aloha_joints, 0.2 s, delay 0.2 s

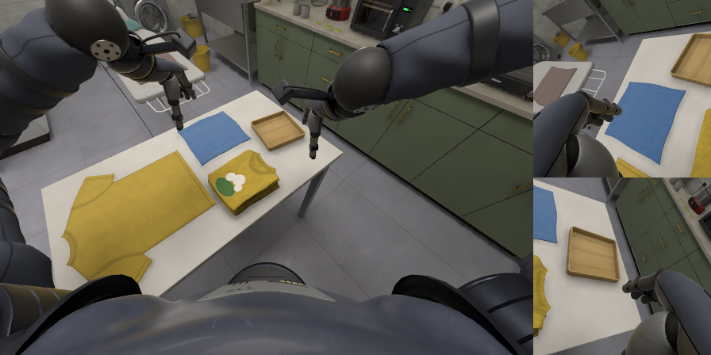R joints 143 30 -132 131 79 -56 99, 450 -108 272, 0 0 -100, 100 0 0, 96, tips 15 -12 123, 21 106 124, 4 106 125, -13 107 122, -28 104 102. L joints 86 53 -62 122 67 -97 61, 500 201 314, 0 0 -100, -100 0 0, 96, tips 15 12 123, 21 -106 124, 4 -106 125, -13 -107 122, -28 -104 102. Torso joints 694. Base. Head 0 57. Camera 120 0 592, 54 0 -84, 0 -100 0
[1.497, 0.928, -1.079, 2.129, 1.164, -1.687, 1.073, 1.00, 0.015, 0.012, 0.123, 0.021, -0.106, 0.124, 0.004, -0.106, 0.125, -0.013, -0.107, 0.122, -0.028, -0.104, 0.102, 2.503, 0.525, -2.301, 2.285, 1.370, -0.971, 1.731, 1.00, 0.015, -0.012, 0.123, 0.021, 0.106, 0.124, 0.004, 0.106, 0.125, -0.013, 0.107, 0.122, -0.028, 0.104, 0.102, 0.694, 0.000, 0.000, 0.000, 0.001, 0.999]

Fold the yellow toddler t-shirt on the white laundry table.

[1.498, 0.927, -1.079, 2.131, 1.164, -1.689, 1.075, 1.00, 0.015, 0.012, 0.123, 0.021, -0.106, 0.124, 0.004, -0.106, 0.125, -0.013, -0.107, 0.122, -0.028, -0.104, 0.102, 2.504, 0.527, -2.301, 2.288, 1.369, -0.971, 1.733, 1.00, 0.015, -0.012, 0.123, 0.021, 0.106, 0.124, 0.004, 0.106, 0.125, -0.013, 0.107, 0.122, -0.028, 0.104, 0.102, 0.694, 0.004, 0.000, 0.252, -0.002, 0.999]
